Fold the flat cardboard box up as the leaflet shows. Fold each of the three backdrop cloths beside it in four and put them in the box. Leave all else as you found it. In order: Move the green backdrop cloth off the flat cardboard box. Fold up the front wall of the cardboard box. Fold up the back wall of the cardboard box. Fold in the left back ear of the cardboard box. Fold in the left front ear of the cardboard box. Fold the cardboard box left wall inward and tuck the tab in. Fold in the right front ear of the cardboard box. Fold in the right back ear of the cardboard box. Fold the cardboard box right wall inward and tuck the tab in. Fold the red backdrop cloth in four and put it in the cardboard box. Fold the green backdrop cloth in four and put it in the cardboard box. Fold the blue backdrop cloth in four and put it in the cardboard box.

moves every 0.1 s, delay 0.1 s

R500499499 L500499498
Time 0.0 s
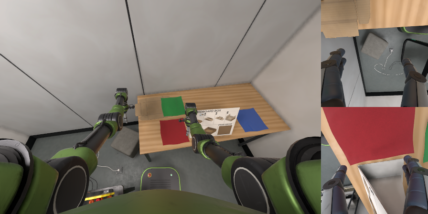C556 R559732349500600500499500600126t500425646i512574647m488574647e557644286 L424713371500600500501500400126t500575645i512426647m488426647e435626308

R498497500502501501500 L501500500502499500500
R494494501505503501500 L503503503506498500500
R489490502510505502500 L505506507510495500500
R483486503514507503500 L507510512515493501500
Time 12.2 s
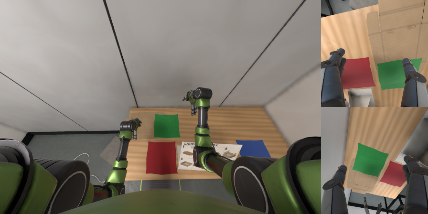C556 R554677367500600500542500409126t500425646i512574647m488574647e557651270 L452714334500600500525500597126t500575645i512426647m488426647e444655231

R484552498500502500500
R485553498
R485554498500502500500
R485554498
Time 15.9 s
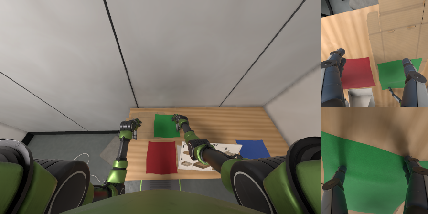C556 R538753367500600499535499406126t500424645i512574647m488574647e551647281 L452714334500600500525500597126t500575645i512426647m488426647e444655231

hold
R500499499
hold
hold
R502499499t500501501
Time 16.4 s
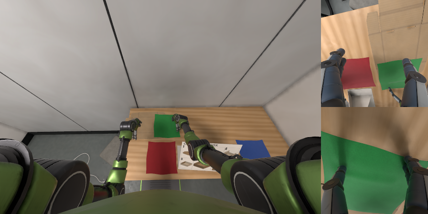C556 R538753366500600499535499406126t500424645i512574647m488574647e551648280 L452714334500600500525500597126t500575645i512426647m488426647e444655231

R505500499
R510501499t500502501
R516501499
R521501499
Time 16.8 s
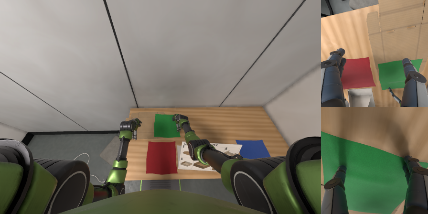C556 R540753367500600499535499406126t500424646i512574647m488574647e552648280 L452714334500600500525500597126t500575645i512426647m488426647e444655231

R523501499
R524501499
R524501498
R524501498t500502500
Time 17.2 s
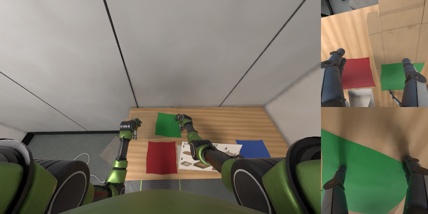C556 R547753367500600499535499406126t500424645i512574647m488574647e555648280 L452714334500600500525500597126t500575645i512426647m488426647e444655231

R524501498
R524501499
R525501499t500502501
R524501499t500502501
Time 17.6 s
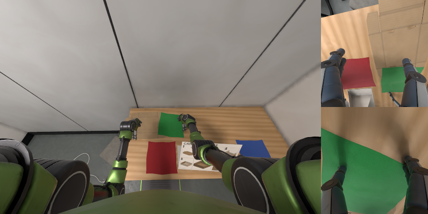C556 R555753367500600499535499406126t500425645i512574647m488574647e557648280 L452714334500600500525500597126t500575645i512426647m488426647e444655231

R524501499
R524501499
R525501499
R525501499
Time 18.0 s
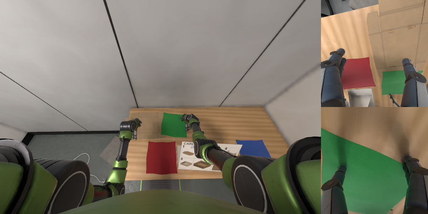C556 R561753367500600499535499407126t500424645i512574647m488574647e559647281 L452714334500600500525500597126t500575645i512426647m488426647e444655231

R524501499t500503502
R524501498
R524501498
R525501498
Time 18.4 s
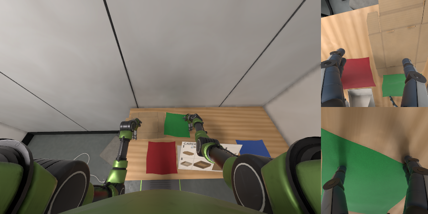C556 R569753367500600499535499406126t500424645i512574647m488574647e562646282 L452714334500600500525500597126t500575645i512426647m488426647e444655231

R524501499t500504501
R524501499
R524501499
R524501498t500503501
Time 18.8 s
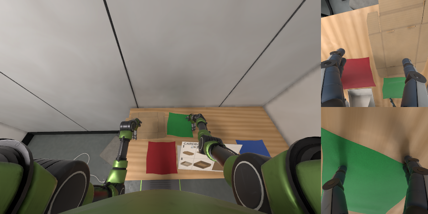C556 R577753367500600499535500407126t500425645i512574647m488574647e566645285 L452714334500600500525500597126t500575645i512426647m488426647e444655231

R524501498
R524501498
R524501498
R523501498t500502501
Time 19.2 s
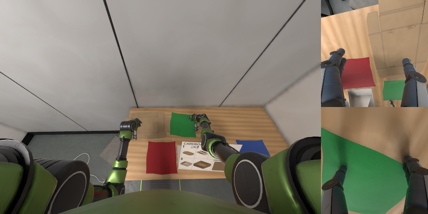C556 R585753367500600499535500407126t500426645i512574647m488574647e570642288 L452714334500600500525500597126t500575645i512426647m488426647e444655231

R519501498
R514501498
hold
Rt500503502
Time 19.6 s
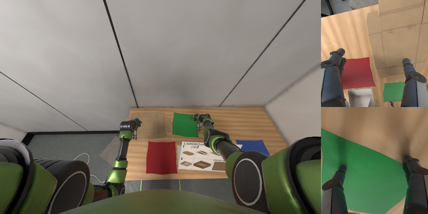C556 R590753367500600499536500407126t500425645i512574647m488574646e574640291 L452714334500600500525500597126t500575645i512426647m488426647e444655231

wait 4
Rm500499500
Rt500503501
Rm500499501
hold
hold
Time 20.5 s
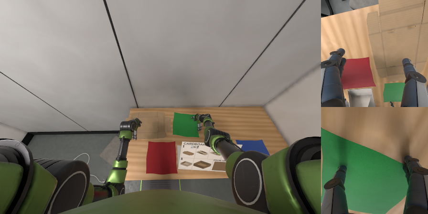C556 R590753367500600500536500407126t500425646i512574647m488574647e574640291 L452714334500600500525500597126t500575645i512426647m488426647e444655231

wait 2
Rm500499500
R500497498t500509500i500493500m500492500 L500500499t500492500i500508500m500508500
R498488498t500512500i500488500m500488500 L500501499t500488500i500512500m500512500
R492476498500499499500t500511500i500489500m500489500 L500502498t500489500i500511500m500511500
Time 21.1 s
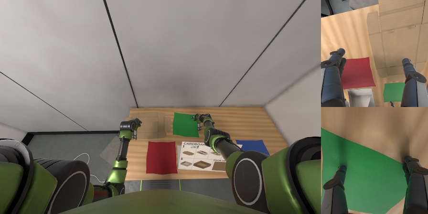C556 R590753367500600499535499407124t500429646i512570647m488570647e573641289 L452714334500600500525500597123t500571646i512431647m488431647e444655231

R484461498500497499500t500510499i500489499m500490499 L499504497t500489500i500511500m500511500
R474455497500493499500t500511499i500489499m500490499 L499505497t500489500i500511500m500511500
R463456497500489500500t500511500i500489500m500490500 L498506496500499500500t500489500i500511500m500511500
R454463499500484500500t500512500i500488500m500488500 L499506497t500489500i500511500m500511500
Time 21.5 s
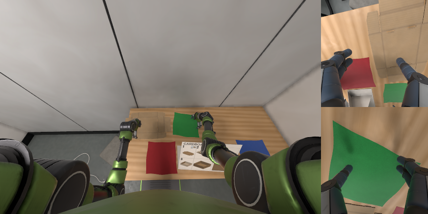C556 R585742367501600499540499408095t500443645i512555646m488556647e566649276 L451715334500600500525500597095t500557646i512445647m488445647e444655230

R447470500500481500500t500513500i500487500m500488500 L499507497t500489498i500511497m500511497
R444476501499479500500t500512500i500488500m500489500 L500507498t500489494i500511493m500511493
R442480500499479501500t500512500i500488500m500488500 L499506498t500488489i500512488m500512488
R441483500499479501500t500512500i500488500m500488500 L499506497t500487486i500512487m500512487
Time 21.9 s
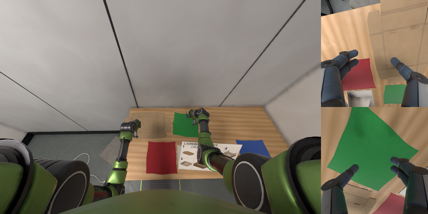C556 R568732367501600499558498418067t500458645i512541646m488542647e561651272 L451717333500600500524500597066t500543642i512459642m488459642e444655230

R440486499500479501500t500512500i500488500m500488500 L499506496500499500500t500495497i500501500m500501500
R439489499500479501500t500507500i500493500 L499506496t500493498i500504499m500504499
R439492499500480501500t500508498i500494499m500493499 L499506497t500497496i500503496m500503496
R439495500500481501500t500502500i500498500m500497500 L500506497t500495497i500505497m500505497
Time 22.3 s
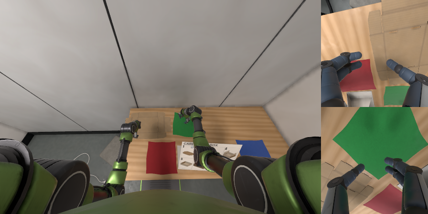C556 R552729367501600499573498432044t500469646i512530647m488531647e557651272 L451719332499600499524501597052t500534635i512465637m488465637e444655229

R439497500500482501500t500504499i500497499m500497499 L500506498t500491496i500507498m500507498
R439499500500483501500t500511497i500491498m500491498 L500506497501499500500t500502499i500497500m500497500
R439500499500484501500t500501500i500499500m500499500 L499506497t500503498i500499497m500499497
R438499499500484501500t500506499i500495499m500494499 L499507497
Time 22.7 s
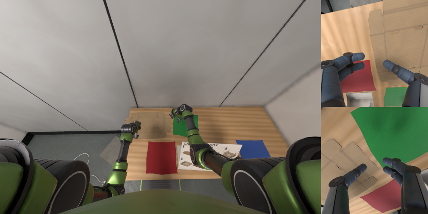C556 R529728367501600499587499450029t500478643i512523645m488524645e551649276 L451722332499600500523500597040t500528631i512471633m488471633e444655228

R438500499500485501500t500495502i500503501m500502501 L499506497i500500498m500500498
R439500499500486501500i500502501 L500506497
R439501499500486500500 L500506497500499499500
R439501499500487500500 L500506498
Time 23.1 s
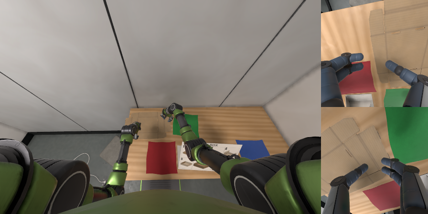C556 R510728368501600499594499466033t500475645i512525646m488524646e544646282 L451724331499600500523500597045t500531630i512470631m488470631e444655228

R439501499500487500500 L500506497
R443501499500489501500 L500506497
R452501498500491501500 L500505497
R466501498500494501500 L500503498
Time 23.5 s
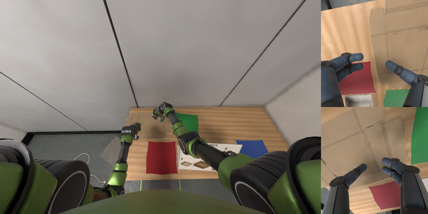C556 R490729368501600499598499479034t500474645i512525646m488525646e535640290 L451726330500600500522500598045t500531629i512470631m488470631e444655228

R481500498
hold
R498499499
hold
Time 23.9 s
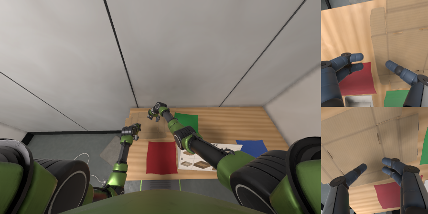C556 R484729367501600499599499483034t500474645i512525646m488525646e533637293 L451727330500600500522500598045t500531629i512470631m488470631e445655228

hold
hold
R501503499e500503501 L500503499e500504502
R501511499e500510501 L500511499e500512502
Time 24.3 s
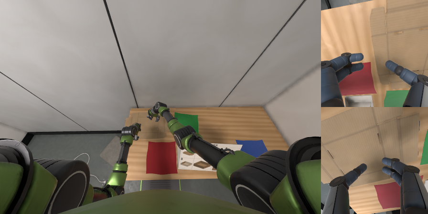C556 R484729368501600499599499483034t500474645i512525646m488525646e532637293 L451727330500600500522500598045t500531629i512470631m488470631e444655228

R501520499e499518502 L501521499e500520502
R501528499e498522504 L501529499e500526502
R500533499e498523506 L501533499e500528503
R500531499e498525504 L500531499e500529502
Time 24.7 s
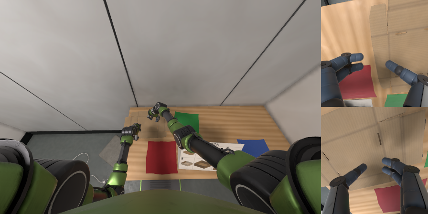C556 R484730368501600499599499483034t500474645i512525646m488525646e532637294 L451728330500600500522500598045t500531629i512470631m488470631e444655228

R500529499e499526503 L500529499e500529502
R500527499e500527501 L500527499e500528502
R501523499e501529499 L501524499e500528501
R501516499e502527497 L501516499e500524500
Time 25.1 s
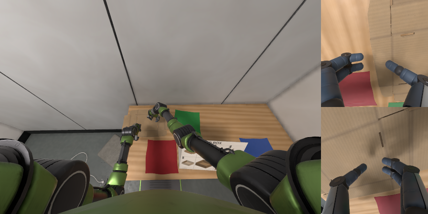C556 R484731368501600499599499483034t500474645i512525646m488525646e532636294 L451728330500600500522500598045t500531629i512470631m488470631e444655228

hold
hold
hold
hold
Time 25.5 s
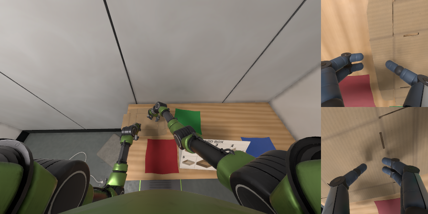C556 R484729368501600499599499483034t500474645i512525646m488525646e532637293 L451726330500600500522500598045t500531629i512470631m488470631e444655228

R501501498 L500502500502499500500
L499505501504498500500
R501503498 L498509502507496499500
R501504498501499500500 L497511502510495499500
R501505498 L496513503511495498500
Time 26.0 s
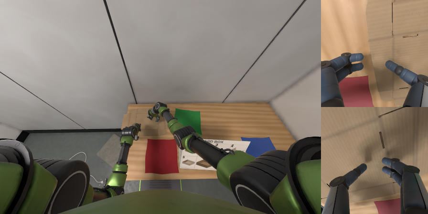C556 R484730367501600499599499483034t500474645i512525646m488525646e532637293 L450728331501600505519495598045t500531629i512470631m488470631e444655226

R500505498 L496513503512495498500
R500505498 L497512503511496499500
L498510502509497499500
R501502499
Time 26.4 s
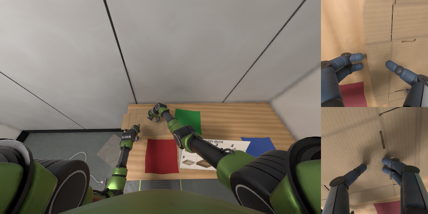C556 R484732367501600500599499484034t500474645i512525646m488525646e532637294 L449732333502599517514483598045t500531629i512470631m488470631e445654223

hold
L500500500501499500500
hold
hold
